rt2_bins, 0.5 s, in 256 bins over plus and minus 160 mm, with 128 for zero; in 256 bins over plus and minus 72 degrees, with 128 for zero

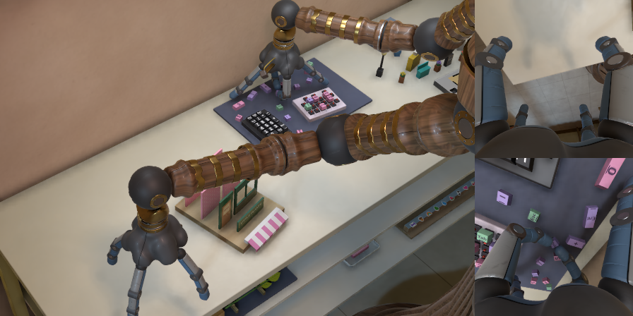R 655 -476 16, 0 0 -100, 60 -80 0, 14, tips 0 -17 163, 143 0 160, 0 17 163, -146 0 158. L 630 358 157, 0 0 -100, 0 -100 0, 195, tips 0 110 179, 110 0 179, 0 -110 179, -110 0 179. Base. Camera 151 1156 1469, 25 -65 -72, -92 -39 3

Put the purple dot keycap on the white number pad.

0 128 128 128 128 128 128 255 128 131 127 126 128 130 128 124 126 130 128 129 128 128 128 128 128 128 0 128 128 128 128 128 128 128 128 128 128 128 128 128 128 128
